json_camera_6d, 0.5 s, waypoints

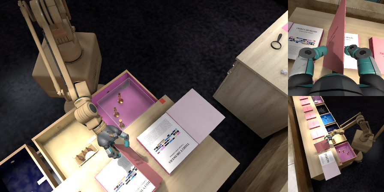R -107 232 926, 59 75 30, -79 61 5, 47, tips 0 -34 119, 29 17 120, -29 17 120. Camera 1151, 2 -45 -89
{"arm": {"position": [-0.107, 0.232, 0.926], "rotation": [0.149, 0.263, -0.953, -0.790, 0.611, 0.045], "gripper": 0.047, "thumb": [0.000, -0.034, 0.119], "index": [0.029, 0.017, 0.120], "middle": [-0.029, 0.017, 0.120]}}

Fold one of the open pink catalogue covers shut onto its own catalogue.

{"arm": {"position": [-0.152, 0.290, 0.940], "rotation": [-0.143, 0.481, -0.865, -0.820, 0.432, 0.376], "gripper": 0.046, "thumb": [0.000, -0.034, 0.119], "index": [0.029, 0.017, 0.120], "middle": [-0.029, 0.017, 0.120]}}
